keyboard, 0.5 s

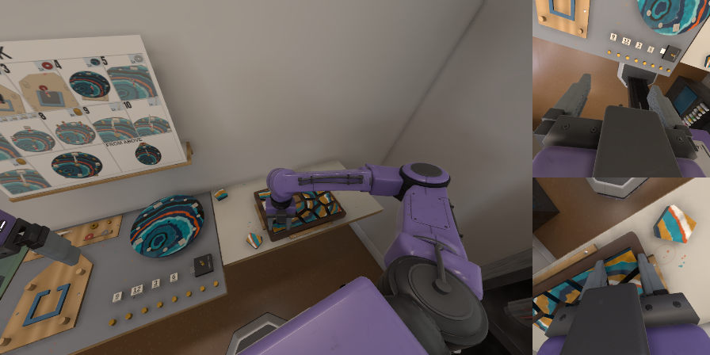R 46 587 319, 0 99 -12, -100 0 -2, 52. L -388 318 92, 0 100 0, 90 0 43, 94. Base. Camera 630, 0 72 69, 100 0 0

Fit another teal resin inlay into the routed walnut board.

R> f7 x9
